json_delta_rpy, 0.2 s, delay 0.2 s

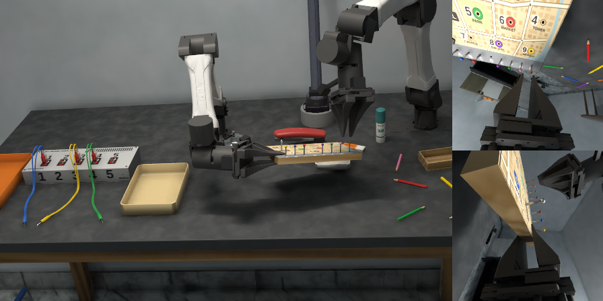R 451 -82 930, 21 98 1, -30 5 95, 15. L 404 71 964, 53 2 -85, -31 94 -17, 17. Camera 1796 33 1675, -87 -16 -47, -12 99 -11

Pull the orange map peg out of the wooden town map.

{"right": {"grip": 0.06}, "left": {"position": {"x": 2.2, "y": 0.2, "z": -12.0}, "rotation": {"roll": 0.4, "pitch": 0.6, "yaw": -0.2}}}
